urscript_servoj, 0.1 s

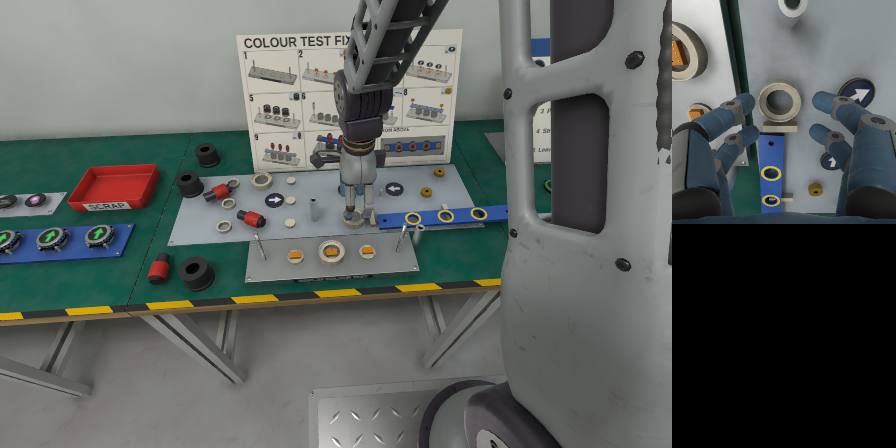R joints -14 30 119 0 31 11, 755 113 56, 0 0 -100, 100 4 0, 54, tips 19 -35 146, 18 35 146, -18 35 147, -18 -35 146. Torso joints 384. Base. Head -4 51. Camera 298 185 546, 63 -4 -78, -7 -100 0
servoj([-0.2400, 0.5217, 2.0717, 0.0006, 0.5460, 0.1993])
rq_move(146)
set_thumb([0.019, -0.035, 0.146])
set_index([0.018, 0.035, 0.146])
set_middle([-0.018, 0.035, 0.147])
set_ring([-0.018, -0.035, 0.146])
set_torso([0.384])
set_base([0.000, 0.000, 0.0000])
set_head([-0.0662, 0.8873])

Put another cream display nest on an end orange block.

servoj([-0.2417, 0.5342, 2.0815, 0.0002, 0.5233, 0.2006])
rq_move(147)
set_middle([-0.018, 0.034, 0.147])
set_ring([-0.018, -0.036, 0.146])
set_base([0.000, 0.000, 0.0004])
